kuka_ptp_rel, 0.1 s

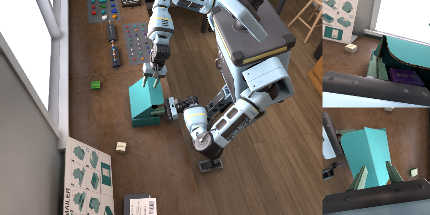R joints 130 14 -118 105 87 -56 2, 480 -9 213, 29 13 -95, 96 -2 29, 50. L joints 74 29 -108 115 -33 -93 107, 476 95 112, 99 -2 -17, -2 -100 1, 2. Torso joints 469. Base. Camera 599 837 1252, -12 -55 -82, -98 18 3

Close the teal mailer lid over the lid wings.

R: PTP_REL {A1 -0.13, A2 0.30, A3 -0.25, A4 0.65, A5 -0.63, A6 0.20, A7 0.55}
L: PTP_REL {A1 0.00, A2 -0.06, A3 0.01, A4 -0.01, A5 0.01, A6 -0.05, A7 -0.05}
L: GRIP(0.4)
